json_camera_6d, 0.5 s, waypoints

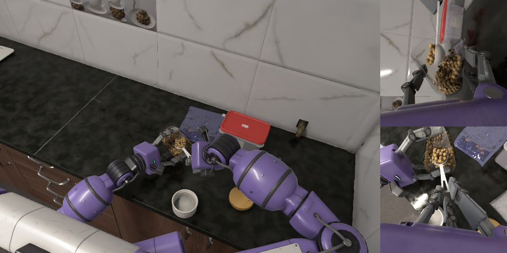R 9 123 999, -34 24 91, 94 8 33, 13. L -51 59 1097, 73 -38 56, 12 88 45, 88. Camera 942, 5 -68 -73
{"right": {"position": [0.009, 0.123, 0.999], "rotation": [-0.009, -0.966, 0.257, 0.942, 0.078, 0.327], "gripper": 0.013}, "left": {"position": [-0.051, 0.059, 1.097], "rotation": [0.669, 0.266, -0.694, 0.118, 0.884, 0.453], "gripper": 0.088}}

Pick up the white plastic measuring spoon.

{"right": {"position": [0.063, 0.218, 0.941], "rotation": [-0.454, -0.874, 0.171, 0.745, -0.267, 0.611], "gripper": 0.000}, "left": {"position": [-0.051, 0.058, 1.096], "rotation": [0.670, 0.268, -0.692, 0.118, 0.882, 0.456], "gripper": 0.070}}
